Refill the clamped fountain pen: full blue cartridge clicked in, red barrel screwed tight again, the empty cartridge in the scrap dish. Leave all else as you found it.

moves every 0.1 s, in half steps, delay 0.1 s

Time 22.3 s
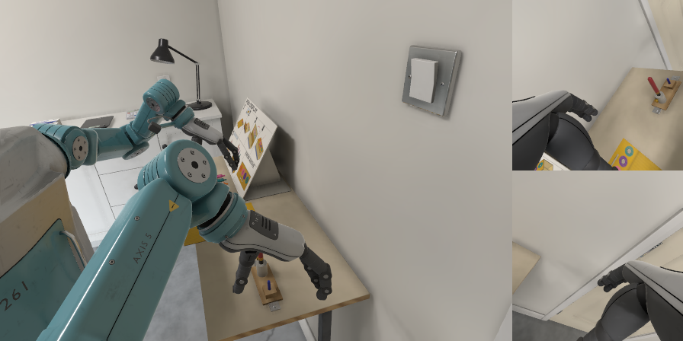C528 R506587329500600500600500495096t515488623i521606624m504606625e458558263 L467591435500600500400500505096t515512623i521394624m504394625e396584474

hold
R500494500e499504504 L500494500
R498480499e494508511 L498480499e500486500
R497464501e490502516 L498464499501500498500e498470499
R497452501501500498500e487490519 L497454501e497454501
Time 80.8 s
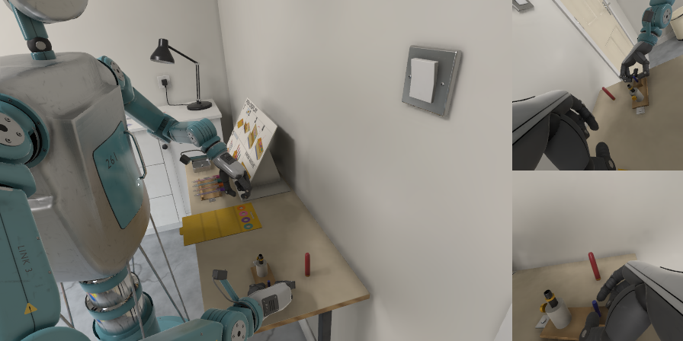C528 R500646380488557581599502513011t518528606i518565607m506543574e443579293 L482619436513599489422517560012t517472607i518434608m507456574e413587511

R500500500 L544482422481536493500
L534486440485528495500
L522490461489518496500
L511496481494510498500
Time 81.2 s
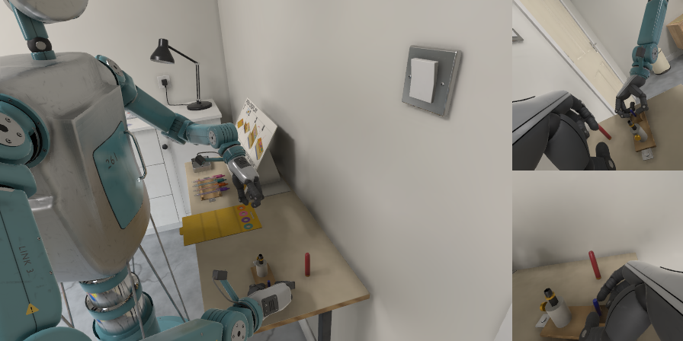C528 R500646380488557581599502513011t518528606i518565607m506543574e443579294 L492615417511595471443531577012t517472607i518434608m507456574e427587504

hold
hold
hold
hold
hold
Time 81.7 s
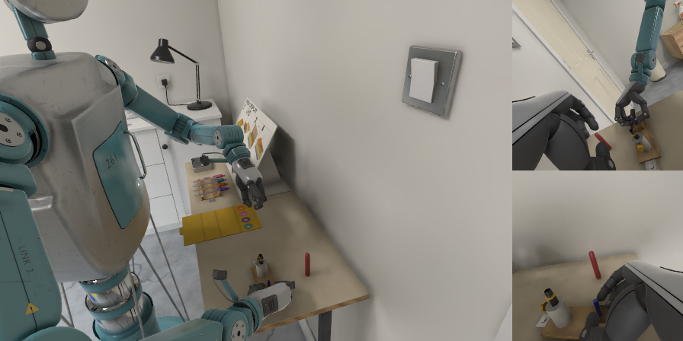C528 R500646380488557581599502513011t518528606i518565607m506543574e443579294 L493614414511594468447533578012t517472607i518434608m507456574e430586502

L498502499
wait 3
Lt502499500i499499501
Lt520489503i498486507m499500512
Lt540471497i500459509m498480541
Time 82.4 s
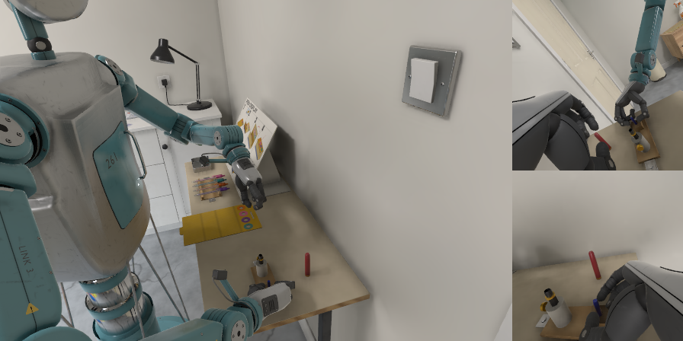C528 R500646380488557581599502513011t518528606i518565607m506543574e443579294 L493614414511594468447533578012t517472607i518434608m507456574e429586502

Lt546454485i503438498m497430548
Lt530444471i509442485m499397519
Lt501446467i509462480m500413493
Lt489464475i507483487m501454480
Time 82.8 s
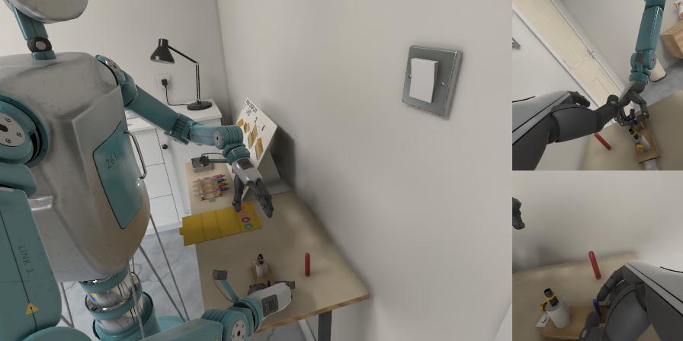C528 R500646380488557581599502513011t518528606i518565607m506543574e443579294 L493614414511594468447533578035t569422591i522369608m504377623e429586502

Lt489484489i503496497m500488491
Lt495503503i496516515m500513508
Lt496519512i491548528m499557518
Lt487533514i491579525m501594492
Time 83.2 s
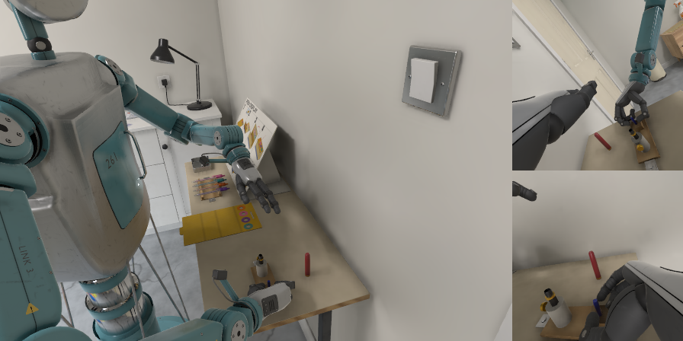C528 R500646380488557581599502513011t518528606i518565607m506543574e443579294 L493614414511594468447533578021t557399576i524366608m504360613e429586502

Lt475543506i496575511m502586460
Lt470540497i499547500m501549453
Lt478527494m500514472
Lt487515496i500504499m501502493
